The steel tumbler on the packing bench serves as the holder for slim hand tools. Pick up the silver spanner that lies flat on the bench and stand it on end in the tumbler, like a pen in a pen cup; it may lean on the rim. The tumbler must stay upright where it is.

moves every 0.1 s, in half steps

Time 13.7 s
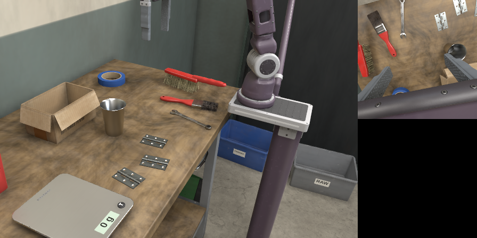C531 R489570494500600500460500408110e551506493

R500500500500500500487
R508510503500502497500
R519526508497502493475
R526546516494506488500
R528564522491508484473
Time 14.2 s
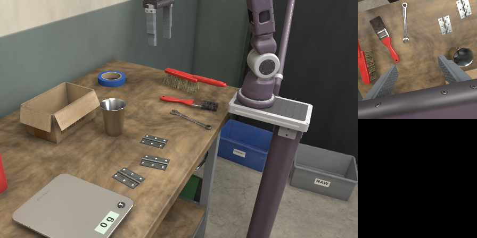C531 R493577496506600497457500410075e551506494

R530580523489510480500
R530590526487512476487
R528594522487512474500
R527594517487512474490
R525596513485514472500
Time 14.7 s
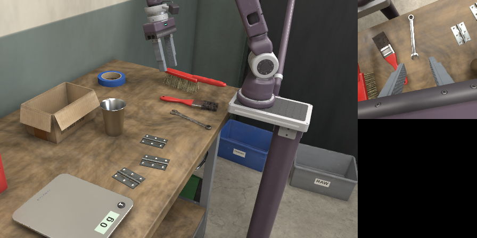C531 R500602502528595483447500415050e538511497

R526596508484514474500
R528598502484512477500
R531596495483512479500
R527586489485510482500
R525574486492506487500
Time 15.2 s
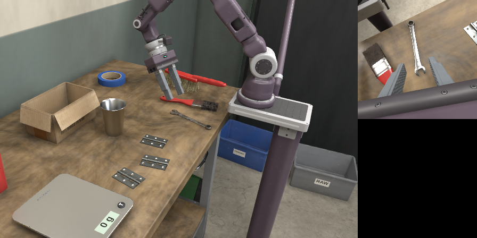C531 R508627501544583466439500421050e518525505

R521556488496504492500
R514538490
R509522494
hold
R500502500
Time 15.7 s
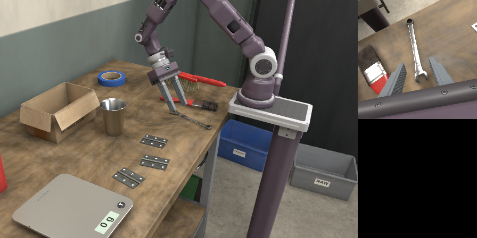C531 R511635499545582464438500422050e513530506

hold
hold
R502506497
R509518491
R510524490
R511522491500498500460
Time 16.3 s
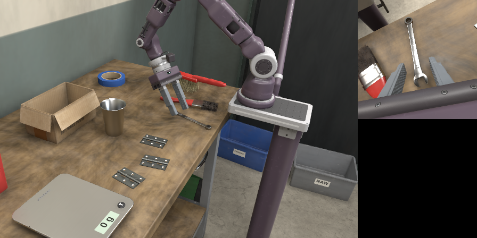C531 R512638497545582464438500422050e512531506

R509516494500498500460
R505510496500500500460
R502504497
hold
R503502500500500500473
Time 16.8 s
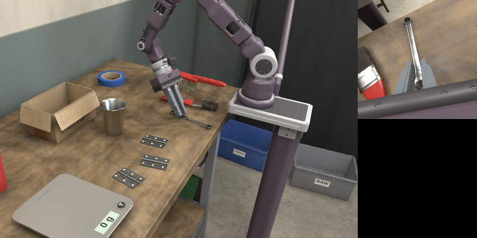C531 R513640496545582464438500421016e511532505

R502502501
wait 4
R500486500
R500468500
R498444499
R497428498500500500500
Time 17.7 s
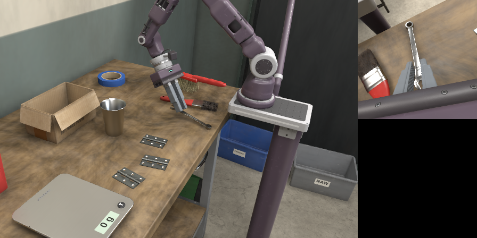C531 R513633496545582465438500421016e515528505

R489412495504494505500
R480402491506488509500
R469404485510484514500
R462410481512480518500
R473446486508486513500
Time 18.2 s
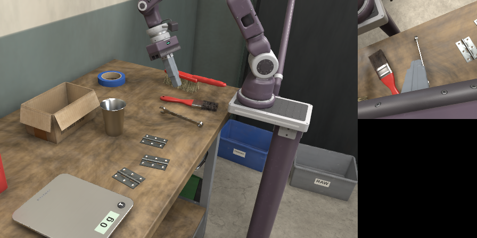C531 R507609494538589476447500415000e531515497

R492484494502494504500
hold
hold
R488508506498500499517
R475520514498500496533
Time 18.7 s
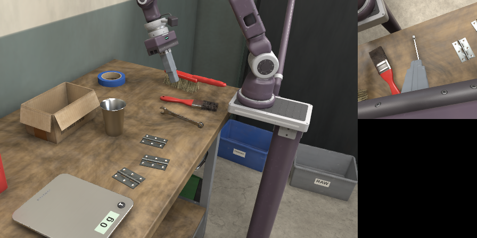C531 R505608493538590478450500414000e531514497

R465532522496500492500
R459544527494500491540
R457558526494500488529
R461566524494500488500
R475566514494500491500
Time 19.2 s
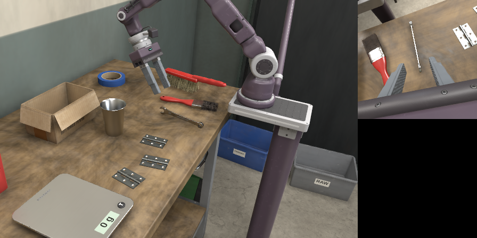C531 R495620500547584473450500413050e513530503

R488562506495500494500
R499548502
R504530498500500500500
R505514496
hold
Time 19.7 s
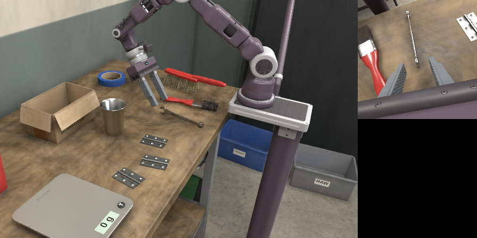C531 R494631500550582471450500413050e507537505

R500500500500500500500
hold
hold
R511518495
R520534489
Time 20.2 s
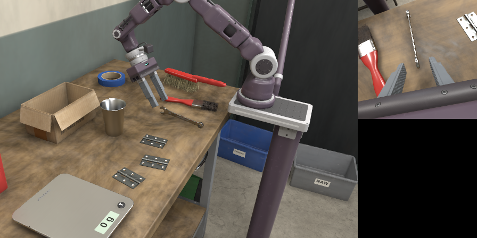C531 R495633500550582471450500413050e507538504

R522536489
R519530491500500500460
R512520494500500500460
R506510495500500500460
hold
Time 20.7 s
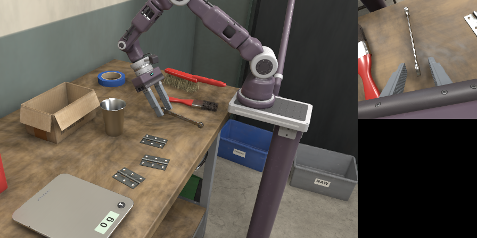C531 R499639497550582471450500413036e505539504

R500502500500500500465
hold
hold
hold
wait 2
R500482500
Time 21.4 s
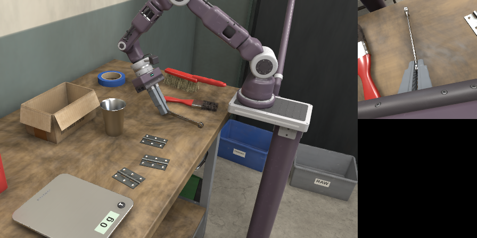C531 R499640497550582471450500413005e505539504

R500464500
R498442499
R496422495502498501500
R489406492503494507500
R480398486506490512500
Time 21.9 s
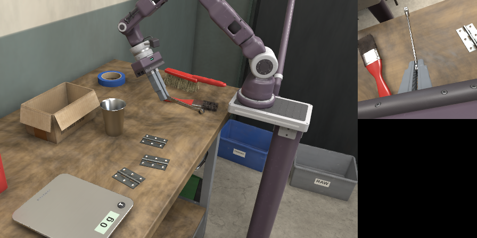C531 R498623497548584474452500413005e513529501

R469396481509484519500
R461402475511480522500
R453414470511480527500
R446424465511480530500
R444440461511478530500
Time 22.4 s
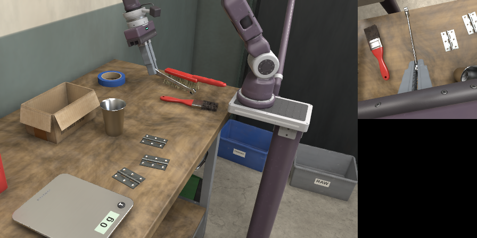C531 R487598490531595489467500406005e526518493

R443450460510478531500
R441458459507478532500
R440462460504478532500
R440466460504478532500
R441466459504478532500
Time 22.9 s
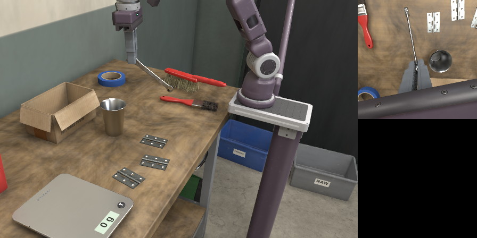C531 R471587479503600500487500401005e531515487

R441468459503478534500
R443470460500478534500
R447472461499478533500
R450474463499478533500
R455480466497478532500
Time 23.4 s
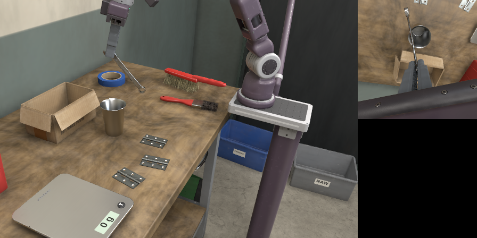C531 R457579468474596498507500400005e535513483

R459486471495478531500
R467492477495480531500
R478496482496482527500
R486500488496486519500
R492500494496490512500
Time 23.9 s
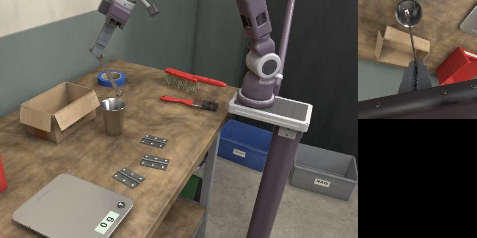C531 R449577463452587489524501403005e541510485

R497500498
R498500499499500502500
hold
hold
R500516500
R500534500
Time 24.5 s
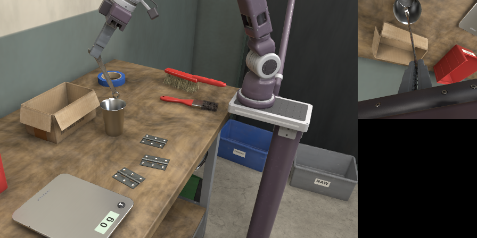C531 R449578462450585487526500403005e542510485

R502554501
R500568503
R502576501
R502576501
R502566501
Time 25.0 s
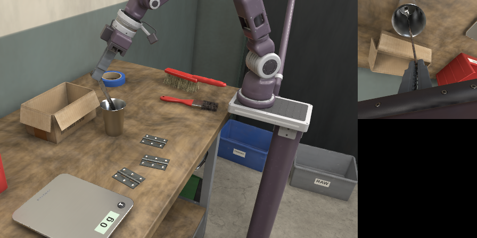C531 R449596462450585487526500403005e537512483

R501554498
R500540500
R500530500
R502518501
R502510501
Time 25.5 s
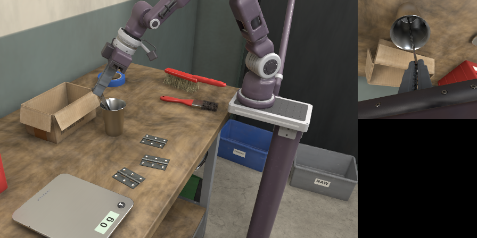C531 R449606462450585487526500403005e534515480

R500504500
hold
hold
R500500500500500500540
R500500500500500500540
R500500500500500500540
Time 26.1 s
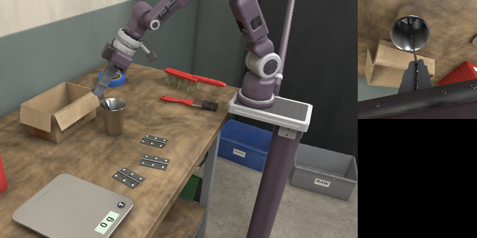C531 R449607462450586487526500403013e533515480

R500500500500500500540
R500500500500500500526
hold
hold
hold
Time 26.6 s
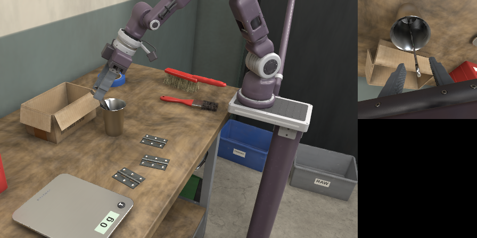C531 R449607462450586487526500403050e533515480

R503494502500500500540
R510480502500500500540
R519464504500500500539
R527448507
R530434509
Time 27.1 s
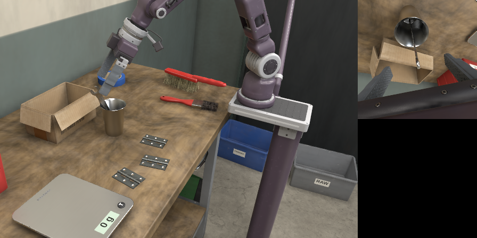C531 R453598464450585487526500403110e539511482

R533422508
R530426506
R523440506
R514462505
hold
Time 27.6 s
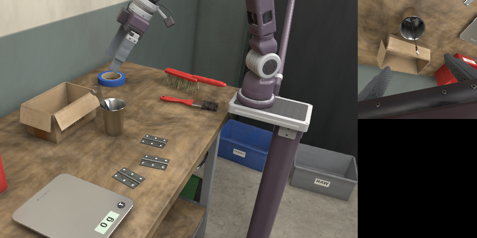C531 R459582465450586487526500403110e551506488

hold
hold
R500500500
hold
hold
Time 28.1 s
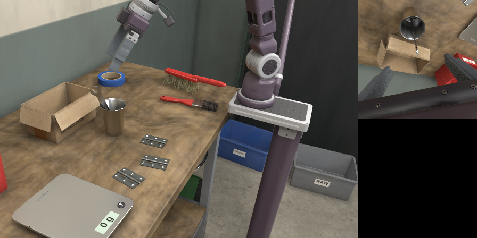C531 R459583465450586487526500403110e551506488

hold
hold
hold
hold
hold
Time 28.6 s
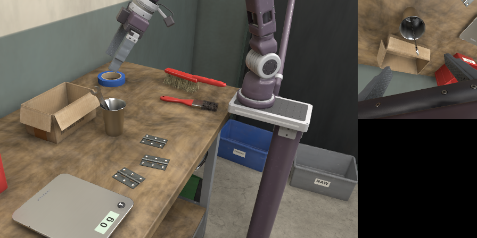C531 R459583465450586487526500403110e551506488

done
